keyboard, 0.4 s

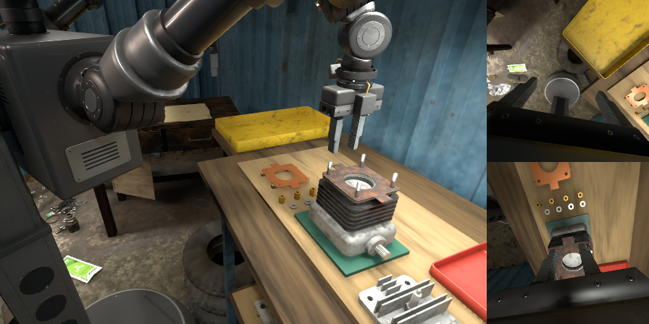R 206 250 532, 0 100 -1, 92 0 38, 40. L -147 195 1024, 0 100 0, 79 0 -61, 110. Camera 1297, 0 48 88, 100 0 0

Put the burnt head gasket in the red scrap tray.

R> w2
